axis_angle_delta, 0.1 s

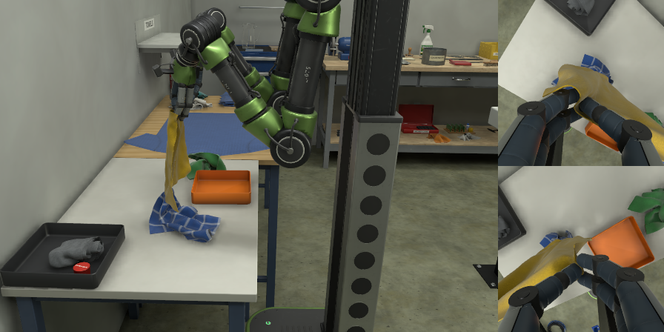R 423 -78 365, 18 0 -98, -41 -91 -8, 0, tips 0 -7 145, 12 4 147, -12 2 146. L 423 125 364, 18 0 -98, 49 -87 9, 0, tips 0 7 145, 12 -4 147, -12 -2 147. Base. Camera 229 1305 686, 0 -93 -37, -100 -1 1

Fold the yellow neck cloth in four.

right position: 0.0 -0.1 0.0; rotation: -0.38 0.32 -0.87 0.3; thumb: 0.0 2.1 -1.1; index: 0.0 -1.7 -0.9; middle: 0.0 -1.6 -0.9
left position: 0.0 0.2 0.2; rotation: 0.77 0.62 -0.18 0.3; thumb: 0.0 -2.3 -1.2; index: 0.0 1.7 -0.9; middle: 0.0 1.8 -1.0
